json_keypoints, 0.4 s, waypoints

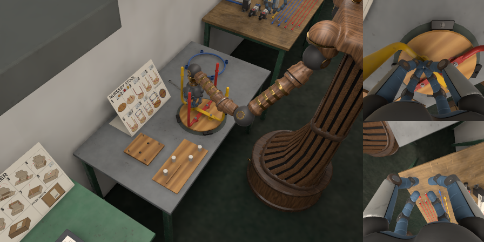R 539 -487 388, 0 0 -100, 43 -90 0, 40, tips 0 -30 179, 30 0 179, 0 30 179, -29 0 178. L 683 344 68, 0 0 -100, 1 -100 0, 7, tips 0 13 179, 12 0 179, -1 -14 180, -13 0 179. Base. Camera -42 1617 1579, 35 -55 -75, -84 -54 1
{"right": {"points": [539.6, -487.3, 508.1, 526.5, -460.0, 388.2, 552.2, -514.1, 388.0], "thumb": [0.0, -29.8, 178.6], "index": [30.0, -0.2, 178.7], "middle": [-0.1, 29.7, 178.5], "ring": [-29.3, -0.1, 178.5]}, "left": {"points": [683.2, 344.0, 188.0, 683.3, 331.0, 68.0, 683.0, 357.5, 68.1], "thumb": [0.0, 12.6, 178.9], "index": [12.3, -0.5, 178.7], "middle": [-0.7, -13.5, 179.7], "ring": [-13.3, -0.1, 179.4]}, "base": [0.0, 0.0, 0.000]}

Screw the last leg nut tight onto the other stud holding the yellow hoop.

{"right": {"points": [540.2, -486.6, 508.1, 526.8, -459.7, 388.2, 552.4, -513.3, 388.0], "index": [30.1, -0.2, 178.7], "middle": [-0.4, 28.8, 178.3], "ring": [-29.4, -0.1, 178.4]}, "left": {"points": [683.0, 343.6, 184.3, 676.6, 336.8, 64.2, 690.0, 351.6, 64.3], "thumb": [0.0, 11.2, 177.9], "index": [12.0, 0.8, 179.1], "middle": [2.1, -9.0, 177.1], "ring": [-9.2, -0.2, 177.5]}, "base": [0.0, 0.0, -0.001]}
